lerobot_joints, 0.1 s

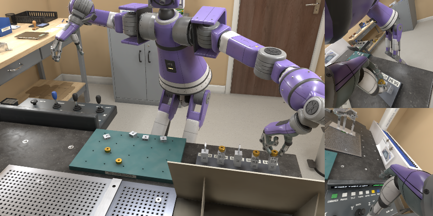R joints 115 97 -63 143 79 -90 62, 351 -332 272, 0 0 -100, 95 -30 0, 96, tips 15 -12 123, 21 106 124, 4 106 125, -13 107 122. L joints 97 68 -75 34 113 -112 -135, 374 562 101, -1 0 -100, 23 97 0, 17, tips 21 -29 125, 24 -63 126, 6 -59 125, -10 -43 55. Torso joints 446. Camera 1225 640 695, -76 -44 -48, -50 87 -1
{"right_j1.pos": 115.1, "right_j2.pos": 97.1, "right_j3.pos": -62.9, "right_j4.pos": 143.1, "right_j5.pos": 79.3, "right_j6.pos": -89.7, "right_j7.pos": 61.7, "right_grip.pos": 100, "right_thumb_x.pos": 15.0, "right_thumb_y.pos": -12.0, "right_thumb_z.pos": 123.1, "right_index_x.pos": 21.1, "right_index_y.pos": 105.6, "right_index_z.pos": 124.2, "right_middle_x.pos": 4.0, "right_middle_y.pos": 106.3, "right_middle_z.pos": 125.3, "right_ring_x.pos": -12.5, "right_ring_y.pos": 106.7, "right_ring_z.pos": 121.6, "left_j1.pos": 96.9, "left_j2.pos": 68.5, "left_j3.pos": -75.3, "left_j4.pos": 34.1, "left_j5.pos": 113.1, "left_j6.pos": -111.7, "left_j7.pos": -134.8, "left_grip.pos": 18, "left_thumb_x.pos": 21.5, "left_thumb_y.pos": -29.2, "left_thumb_z.pos": 125.0, "left_index_x.pos": 24.4, "left_index_y.pos": -63.4, "left_index_z.pos": 125.9, "left_middle_x.pos": 6.0, "left_middle_y.pos": -59.4, "left_middle_z.pos": 125.5, "left_ring_x.pos": -9.8, "left_ring_y.pos": -42.7, "left_ring_z.pos": 55.4, "t1.pos": 446.4}

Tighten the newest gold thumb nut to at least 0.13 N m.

{"right_j1.pos": 115.1, "right_j2.pos": 97.0, "right_j3.pos": -62.8, "right_j4.pos": 143.1, "right_j5.pos": 79.3, "right_j6.pos": -89.7, "right_j7.pos": 61.8, "right_grip.pos": 100, "right_thumb_x.pos": 14.9, "right_thumb_y.pos": -12.0, "right_thumb_z.pos": 123.1, "right_index_x.pos": 21.1, "right_index_y.pos": 105.6, "right_index_z.pos": 124.3, "right_middle_x.pos": 3.9, "right_middle_y.pos": 106.3, "right_middle_z.pos": 125.3, "right_ring_x.pos": -12.6, "right_ring_y.pos": 106.7, "right_ring_z.pos": 121.6, "left_j1.pos": 97.0, "left_j2.pos": 68.5, "left_j3.pos": -75.3, "left_j4.pos": 34.0, "left_j5.pos": 113.0, "left_j6.pos": -111.8, "left_j7.pos": -134.9, "left_grip.pos": 31, "left_thumb_x.pos": 16.5, "left_thumb_y.pos": -22.2, "left_thumb_z.pos": 124.0, "left_index_x.pos": 24.4, "left_index_y.pos": -69.4, "left_index_z.pos": 124.9, "left_middle_x.pos": 6.0, "left_middle_y.pos": -70.4, "left_middle_z.pos": 124.4, "left_ring_x.pos": -9.8, "left_ring_y.pos": -41.7, "left_ring_z.pos": 60.4, "t1.pos": 446.4}
